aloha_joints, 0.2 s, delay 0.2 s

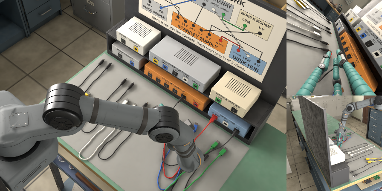R joints 36 14 99 63 41 91 -99, 587 -157 44, 52 78 -34, 19 28 94, 25. Torso joints 909. Base. Camera -137 -605 1257, 48 36 -80, 64 -77 4
[0.632, 0.245, 1.727, 1.094, 0.717, 1.585, -1.720, 0.19, 0.909, 0.000, 0.000, 0.000]

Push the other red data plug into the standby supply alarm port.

[0.615, 0.233, 1.773, 1.043, 0.747, 1.576, -1.709, 0.19, 0.909, 0.000, 0.000, 0.000]
